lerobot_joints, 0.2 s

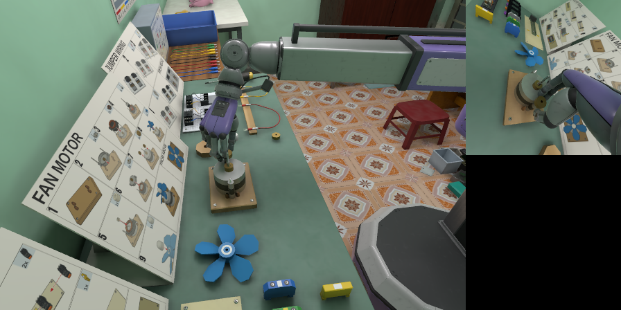R joints 9 94 251 34 -81 -70, 815 -12 86, 0 0 -100, 52 86 0, 27, tips 15 26 122, 24 68 123, 6 68 123, -9 31 78, -18 33 70. Torso joints 532. Base. Camera 816 528 538, -2 -76 -65, -99 9 -7
{"j1.pos": 9.1, "j2.pos": 94.4, "j3.pos": 251.0, "j4.pos": 34.4, "j5.pos": -80.7, "j6.pos": -69.5, "grip.pos": 29, "thumb_x.pos": 14.6, "thumb_y.pos": 26.3, "thumb_z.pos": 122.0, "index_x.pos": 23.9, "index_y.pos": 68.4, "index_z.pos": 123.1, "middle_x.pos": 6.1, "middle_y.pos": 68.2, "middle_z.pos": 123.3, "ring_x.pos": -8.8, "ring_y.pos": 31.1, "ring_z.pos": 78.4, "little_x.pos": -18.1, "little_y.pos": 32.5, "little_z.pos": 69.9, "t1.pos": 532.1, "forward.pos": 0.0, "left.pos": 0.0, "turn_left.pos": 0.0}

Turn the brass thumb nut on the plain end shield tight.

{"j1.pos": 9.0, "j2.pos": 94.4, "j3.pos": 249.3, "j4.pos": 34.1, "j5.pos": -80.2, "j6.pos": -68.6, "grip.pos": 18, "thumb_x.pos": 14.6, "thumb_y.pos": 31.2, "thumb_z.pos": 122.0, "index_x.pos": 23.9, "index_y.pos": 62.2, "index_z.pos": 123.1, "middle_x.pos": 6.1, "middle_y.pos": 62.1, "middle_z.pos": 123.3, "ring_x.pos": -8.9, "ring_y.pos": 31.0, "ring_z.pos": 78.0, "little_x.pos": -17.8, "little_y.pos": 32.9, "little_z.pos": 70.3, "t1.pos": 532.1, "forward.pos": 0.0, "left.pos": 0.0, "turn_left.pos": 0.0}
